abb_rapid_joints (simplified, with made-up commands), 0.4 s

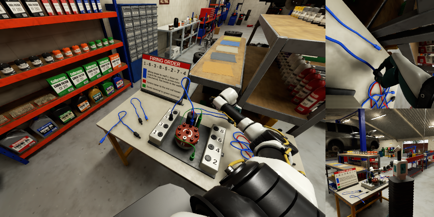R joints 3 62 76 30 -92 51, 275 -701 71, -48 8 -87, 26 -94 -23, 6, tips 15 33 124, 16 63 125, 7 45 63, -10 42 56, -22 42 51. Torso joints 365. Base. Head -30 42. Camera 75 -49 651, 62 -37 -69, -50 -87 1
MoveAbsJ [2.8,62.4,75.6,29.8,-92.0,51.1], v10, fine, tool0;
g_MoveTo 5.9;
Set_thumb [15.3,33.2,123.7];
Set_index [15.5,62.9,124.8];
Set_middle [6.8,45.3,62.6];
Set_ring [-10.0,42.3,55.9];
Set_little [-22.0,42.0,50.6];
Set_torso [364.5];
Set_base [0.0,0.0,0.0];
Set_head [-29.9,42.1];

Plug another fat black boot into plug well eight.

MoveAbsJ [18.8,63.7,64.8,25.3,-94.2,52.6], v300, fine, tool0;
g_MoveTo 0.0;
Set_thumb [20.9,74.6,101.1];
Set_index [23.7,23.4,101.7];
Set_middle [6.8,44.6,63.1];
Set_ring [-10.5,41.8,56.7];
Set_little [-21.3,41.1,50.9];
Set_base [-0.1,0.0,0.0];
